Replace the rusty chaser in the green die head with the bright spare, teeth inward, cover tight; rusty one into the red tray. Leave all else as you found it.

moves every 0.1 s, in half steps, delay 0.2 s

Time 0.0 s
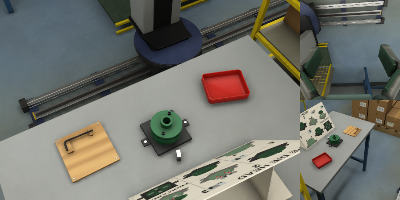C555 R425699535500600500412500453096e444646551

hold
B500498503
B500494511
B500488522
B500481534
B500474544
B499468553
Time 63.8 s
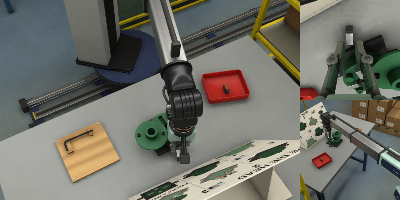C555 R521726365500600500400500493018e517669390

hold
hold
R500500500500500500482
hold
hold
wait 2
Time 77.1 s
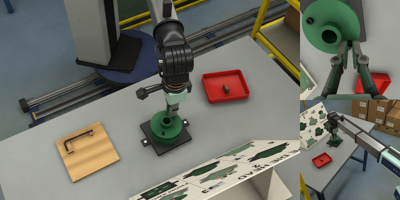C555 R516715390500600500479500598008e512659415

hold
hold
hold
R500502500500492500510
R502502502500478500506
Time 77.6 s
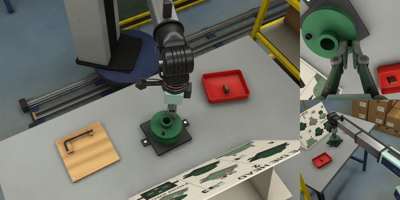C555 R516715390500600500508500600008e512659415

R502502504500438500500
R500500504500394500500
R499500506500360500500
R495498509500344500500
R493500509500340500500
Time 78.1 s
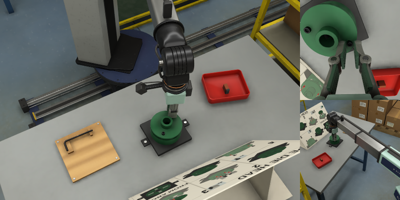C555 R516715390500600500482500598014e512659415

R493500507500338500500
R491500505500338500500
R490500501500336500500
R490500499500336500500
R490500497500336500500
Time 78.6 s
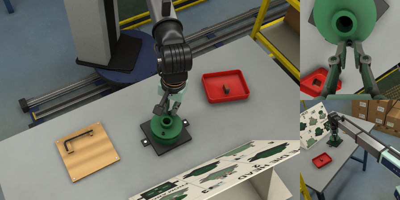C555 R515715392500600500405500530014e511659417

R491500495500338500500
R493500495500346500500
R495500494500386500500
hold
hold
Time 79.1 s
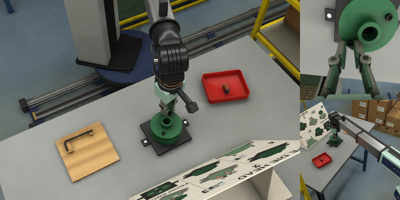C555 R513715391500600500431500428014e509659416

hold
hold
hold
R502500500500506500486
R502500500500520500500
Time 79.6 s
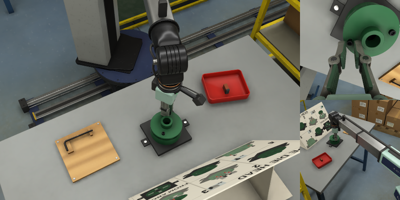C555 R513715391500600500454500411014e509659416

R504500502500562500500
R505500506500604500500
R507500505500638500500
R509500505500654500500
R510500503500660500500
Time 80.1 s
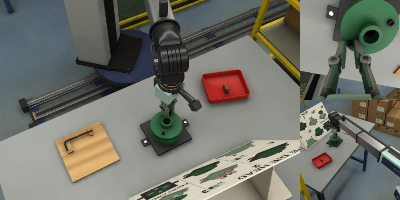C555 R513715391500600500432500426014e509659416

R510500501500662500500
R510502499500664500500
R510500497500664500500
R508500495500664500500
R507500493500662500500
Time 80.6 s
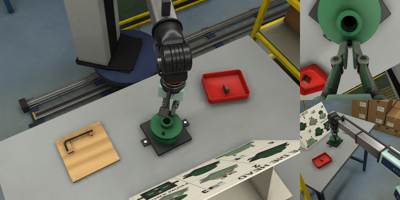C555 R515715392500600500403500525008e511659417

R505500491500662500500
R503500492500654500500
R501500494500614500500
R500500496500566500500
hold
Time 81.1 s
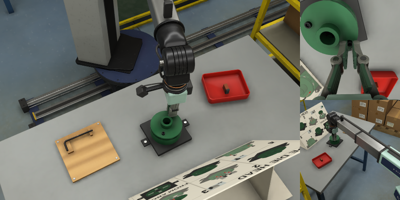C555 R516715390500600500488500599008e512659415

R500500500
hold
hold
hold
R500500500500494500510
R500500502500480500506
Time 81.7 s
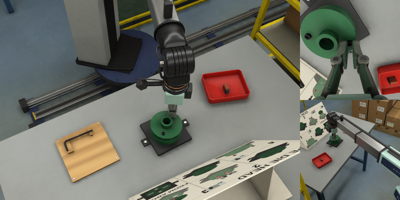C555 R516715390500600500508500600008e512659415

R500500504500438500500
R498502504500394498500
R497502506500360498500
R495500509500346498500
R493500507500340500500
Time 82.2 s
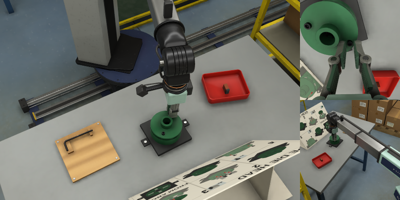C555 R516715391500600500472500596014e512659415

R493500507500338500500
R491500505500336500500
R490500503500336500500
R490500499500336500500
R490500497500338500500
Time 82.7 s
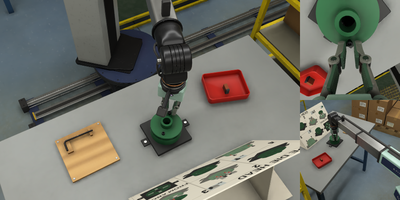C555 R515715392500600500405500530014e511659417

R491500495500338500500
R493500493500346500500
R495500494500386500500
R498500496500434500500
hold
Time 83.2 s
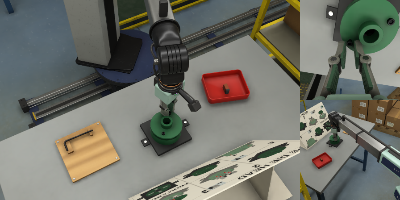C555 R513715391500600500431500428014e509659416

hold
hold
hold
R502500500500506500486
R502500500500520500500
R504500502500562500500
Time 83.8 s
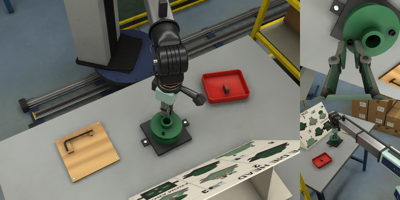C555 R513715391500600500454500411014e509659416

R505500506500606500500
R507500505500640500500
R509500505500656500500
R510500503500660500500
R510500501500662500500
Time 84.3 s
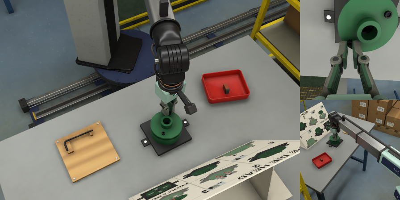C555 R514715392500600500413500450009e510659416

R510500497500662500500
R509500495500664500500
R507500493500664500500
R507500491500664500500
R505500491500662500500
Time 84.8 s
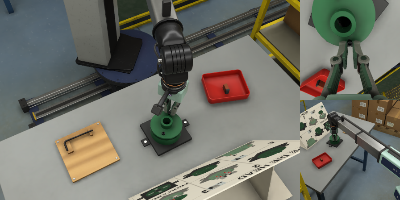C555 R516715392500600500417500555009e511659416

R503500490500654500500
R501500492498612500500
R500500496498566500500
hold
hold
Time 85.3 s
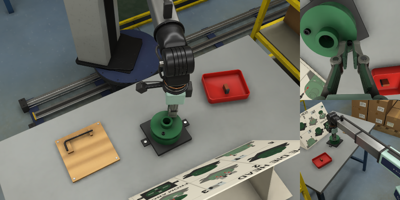C555 R517715390500600500501500600009e512659415

R500500500500502500500
hold
R498500500500496500510
R498500500500490500505
R498500502500460500500
R498500502500416500500
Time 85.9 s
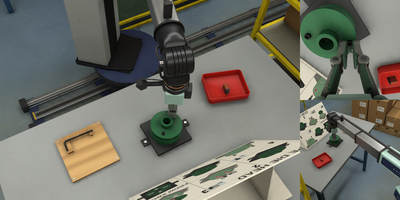C555 R517715390500600500508500600009e512659415

R499500506500376500500
R497500508500352500500
R495500509500342500500
R493500507500338500500
R491500505500336500500
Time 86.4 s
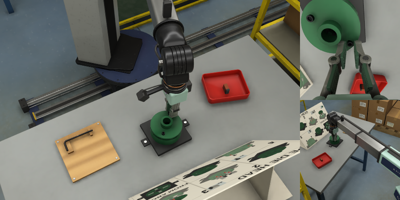C555 R516715391500600500453500588014e512659416

R490500503500336500500
R490500501500336500500
R490500499500338500500
R492500497500338500500
R491500495500338500500
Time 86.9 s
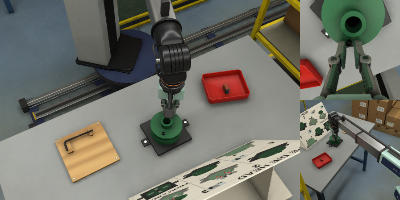C555 R515715392500600500400500508014e510659417

R495500494500364500500
R498500496500410500500
hold
hold
hold
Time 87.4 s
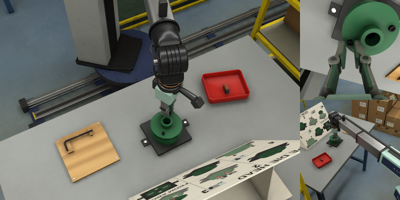C555 R513715391500600500444500417014e509659416

hold
R500500500500506500486
R500500500500520500500
R502500502500562500500
R504500504500606500500
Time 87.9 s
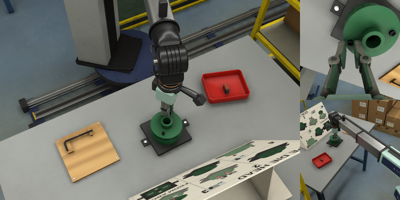C555 R513715391500600500454500411014e509659416

R507502505500640500500
R509502505500654500500
R510500503500660500500
R510500501500662500500
R510500497500664500500
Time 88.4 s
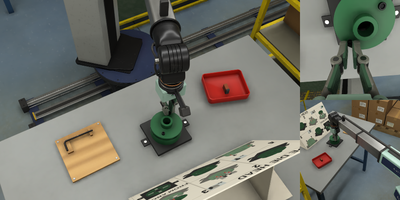C555 R514715392500600500405500470008e510659417

R509500495500664500500
R507502493500664500500
R505502491500662500500
R503502492500662500500
R501500490500654500500
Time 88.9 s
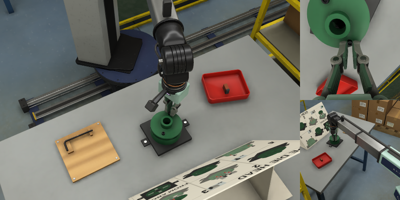C555 R516715391500600500431500573008e512659416

R501500492500614500500
R500500496500566500500
hold
hold
hold
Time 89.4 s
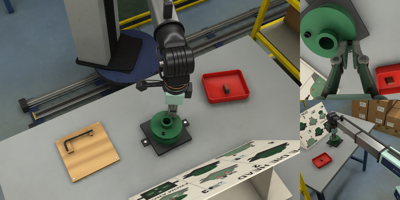C555 R517715390500600500506500600008e512659415

hold
R498500500500494500510
R498500502500480500506
R498500504500438500500
R499502506500394500500
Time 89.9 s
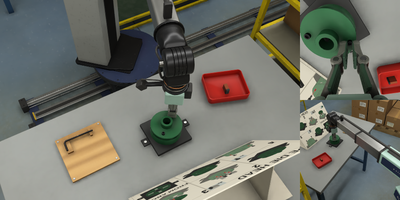C555 R517715390500600500507500600008e512659415

R499502506498360500500
R497500508500344500500
R493500509500340500500
R491500507500338500500
R490500503500338500500
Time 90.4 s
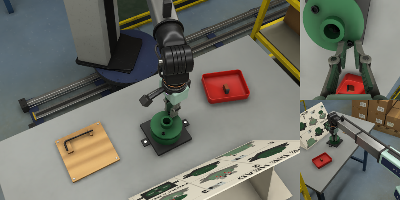C555 R516715391500600500435500576014e512659416

R490500501500336500500
R492500499500336500500
R492500497500336500500
R491500495500338500500
R493500495500346500500
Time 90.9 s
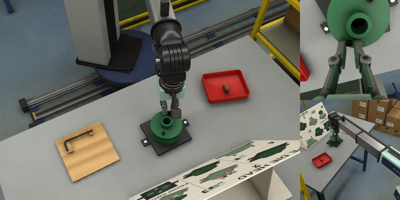C555 R514715392500600500403500475014e510659417

R495500494500386500500
hold
hold
hold
hold
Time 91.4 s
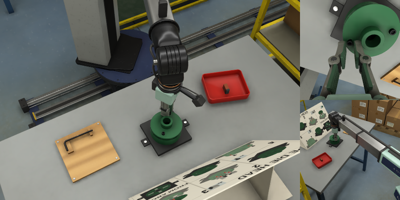C555 R513715391500600500452500412014e509659416

hold
R502500500500506500486
R502500500500520500500
R504500502500562500500
R505500506500606500500
R507500505500640500500
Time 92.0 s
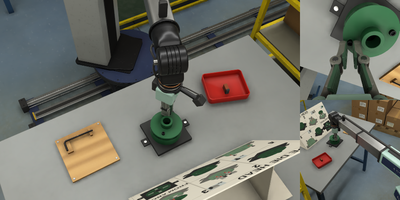C555 R513715391500600500451500413009e509659416

R509500505500656500500
R510500501500660500500
R510500499500662500500
R510500497500662500500
R509500495500664500500
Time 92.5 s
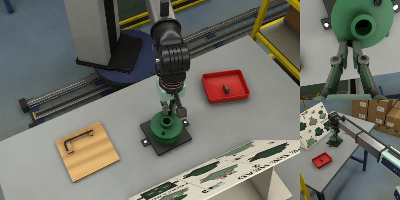C555 R514715392500600500402500481009e510659417

R507500493500664500500
R505500491500664500500
R503500490498662500500
R501500490498654500500
R499500492498614500500
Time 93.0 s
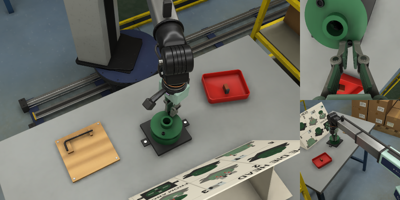C555 R516715391500600500431500573009e512659416

hold
R498500498
R498500500500508500500
hold
hold
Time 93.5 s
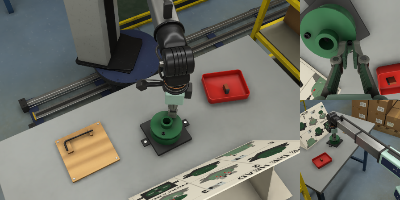C555 R517715390500600500507500600009e512659415

hold
R498500500500494502510
R498500502500480502505
R498500504500438502500
R497500506500394500500
R497500508500360500500
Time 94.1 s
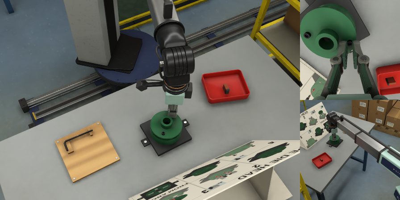C555 R517715390500600500505500600009e512659415

R495500509500344500500
R493500509500340500500
R492500505500338500500
R492500503500338500500
R490500501500336500500
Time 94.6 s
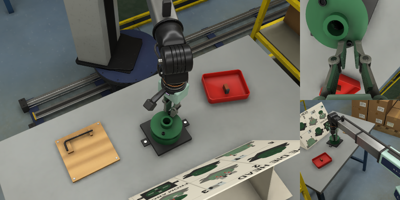C555 R516715391500600500427500568014e511659416

R490500499500336500500
R490500497500336500500
R491500495500338500500
R493500495500346502500
R496500496500386502500
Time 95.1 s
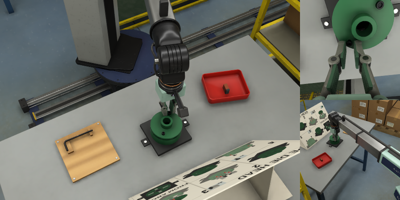C555 R514715392500600500411500454014e510659417

hold
hold
R500500500500492500500
hold
hold
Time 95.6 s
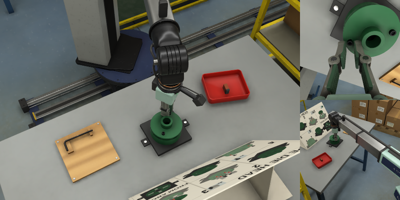C555 R513715391500600500453500412014e509659416

hold
R502500500500506500486
R502500500500520500500
R502500502500562500500
R504500504500606500500
R507502505500640500500
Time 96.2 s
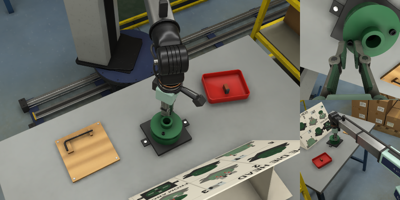C555 R513715391500600500451500413013e509659416

R509502505500654500500
R510502503500660500500
R510502501500662500500
R510502497500664500500
R509502495500664500500
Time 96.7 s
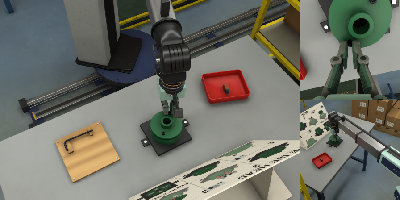C555 R515715392500600500400500492008e510659417

R507502493500664500500
R505502491498662500500
R503502492498662500500
R503502490498654500500
R501502492500614500500
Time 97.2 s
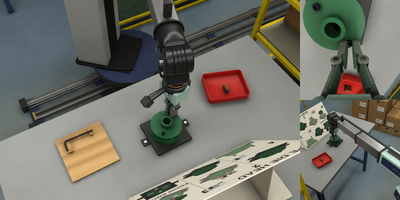C555 R516715391500600500449500586008e512659416

R500500496500566500500
hold
hold
hold
hold
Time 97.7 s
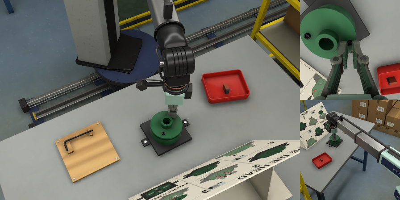C555 R517715390500600500507500600008e512659414

R498500500500494500510
R498500502500480500506
R498500504500438500500
R497502506500394500500
R499502506500360500500
R497502508500344500500
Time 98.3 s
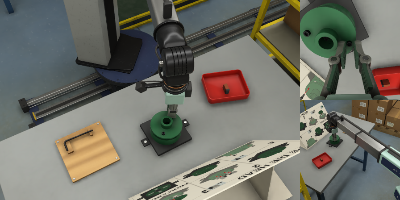C555 R516715390500600500497500600014e512659415

R495500509500340500500
R493500507500338500500
R490500503500338500500
R490500501500336500500
R490500499500336500500
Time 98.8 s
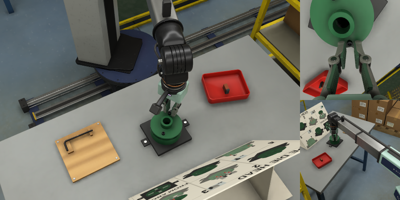C555 R516716392500600500414500550014e511659417

R490500497500336500500
R491500495500338500500
R493500495500346500500
R495500494500386500500
hold
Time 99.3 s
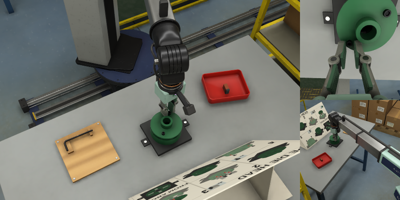C555 R513716392500600500417500444014e509659417

hold
R502500500500492500500
hold
hold
hold
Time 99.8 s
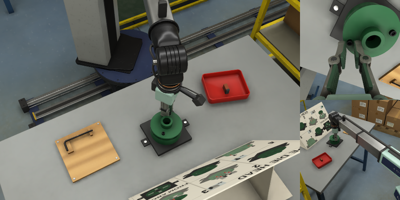C555 R513716391500600500454500411014e509659416

R500500500500506500486
R500500500500520500500
R502500502500562500500
R505500506500606500500
R507500505500640500500
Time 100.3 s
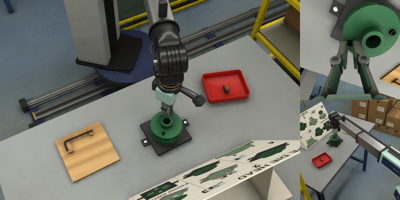C555 R513716391500600500449500414009e509659416

R509500505500654500500
R510500503500660500500
R510500501500662500500
R510500497500664500500
R509500495500664500500
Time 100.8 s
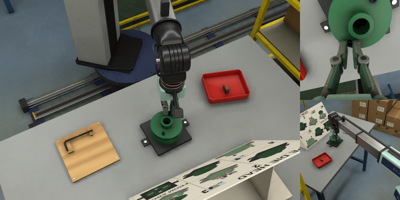C555 R515716392500600500400500492009e510659417

R507500493500662500500
R505500491500662498500
R503500492500662498500
R503500490500656500500
R501500492500614500500
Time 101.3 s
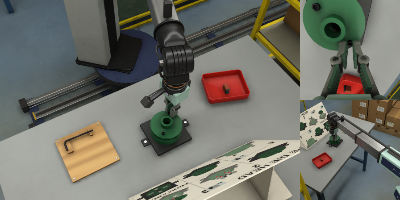C555 R516716391500600500449500586009e512659416

R500500496500566500500
hold
hold
hold
hold
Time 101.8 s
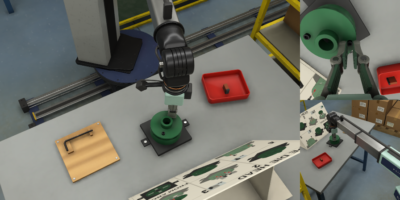C555 R517716390500600500507500600009e512659414

R498500500498494502510
R498500502498480502505
R498500504500438500500
R498500504500394500500
R499500506500360500500
R497500508500344500500
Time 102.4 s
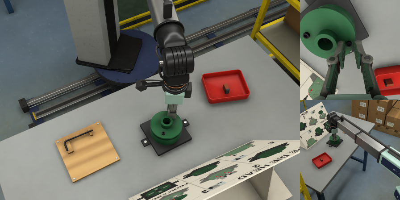C555 R516715390500600500502500600018e512660415

R495500509500340500500
R492500505500338500500
R491500505500338500500
R490500501500336500500
R490500499500336500500
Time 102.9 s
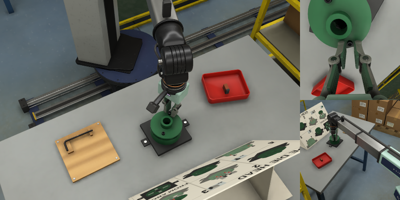C555 R516716391500600500420500560014e511659417

R490500497500336500500
R491500495500338500500
R493500495500346500500
R495500494500386500500
hold
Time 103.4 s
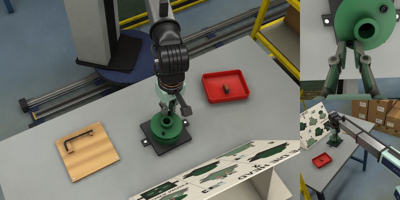C555 R513716392500600500417500444014e509659416

hold
hold
hold
R502500500
R502500500500504500486
